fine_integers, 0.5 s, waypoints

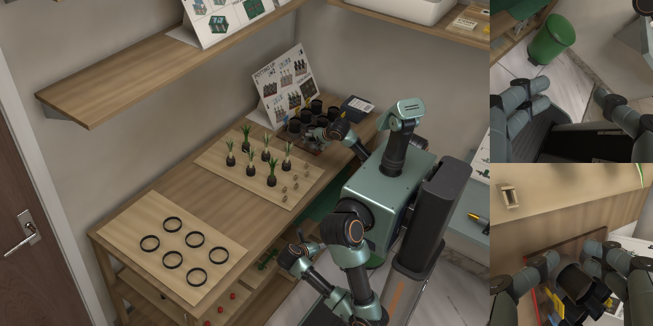R 515 -333 109, 63 -17 -75, 77 10 63, 24, tips 0 -21 146, 12 20 147, -12 20 147. L 207 51 14, -8 -84 -53, -73 -31 60, 44, tips 0 31 145, 12 -30 147, -12 -30 147. Base. Camera -242 1081 1409, 46 -58 -67, -78 -62 0
51506,-33294,10898,17165,17819,4448,2415,0,-2117,14571,1151,1996,14679,-1151,2021,14672,20726,5129,1412,19572,-9093,4024,4420,0,3137,14547,1151,-2993,14654,-1152,-2993,14654,0,0,0

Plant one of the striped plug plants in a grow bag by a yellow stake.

49912,-29742,10151,10478,21636,3018,2386,0,-2084,14617,1151,1953,14631,-1151,1962,14646,20729,5113,1411,19582,-9101,4029,4462,0,3114,14577,1151,-3098,14665,-1152,-3098,14665,-1,7,-5
